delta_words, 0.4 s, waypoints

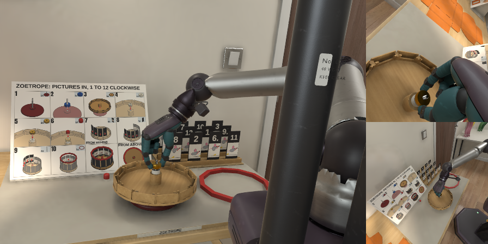R -46 343 825, 0 100 -1, -95 0 -30, 9, tips 10 29 124, 20 63 126, 7 45 69, -10 42 62, -21 41 55. Base. Camera 460, 2 26 97, 100 -8 0

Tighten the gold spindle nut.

R near 1 open 2t506496500i495504500m500500499r500500500l500500500
